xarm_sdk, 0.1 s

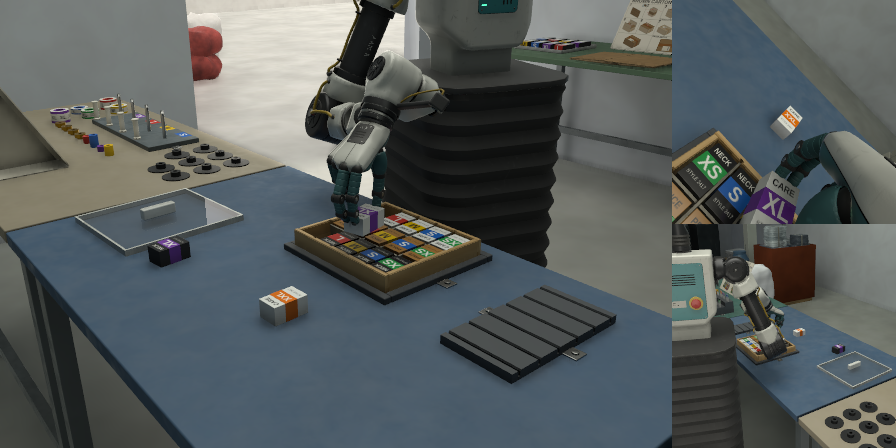R 321 -376 104, 1 0 -100, 56 -83 1, 55, tips 14 10 124, 24 80 126, 7 80 125, -10 43 56, -22 42 51. Base. Camera 1292 -729 499, -88 28 -38, 31 95 -2
arm.set_servo_cartesian([321.4, -376.0, 104.0, 179.7, -0.5, 33.9])
arm.set_gripper_position(489)
arm.move_thumb(14.5, 9.5, 124.3)
arm.move_index(23.5, 79.7, 125.5)
arm.move_middle(6.5, 79.8, 125.2)
arm.move_ring(-10.3, 42.8, 55.6)
arm.move_little(-22.0, 41.9, 50.5)
base.move(0.0, 0.0, 0.0)

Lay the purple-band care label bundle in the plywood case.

arm.set_servo_cartesian([296.0, -340.1, 104.0, 180.1, -0.3, 35.0])
arm.set_gripper_position(360)
arm.move_thumb(15.1, 25.6, 123.2)
arm.move_index(22.8, 72.2, 124.7)
arm.move_middle(6.1, 72.1, 123.5)
arm.move_ring(-10.0, 42.3, 55.8)
arm.move_little(-21.3, 41.1, 50.9)
base.move(0.2, -0.1, 0.0)
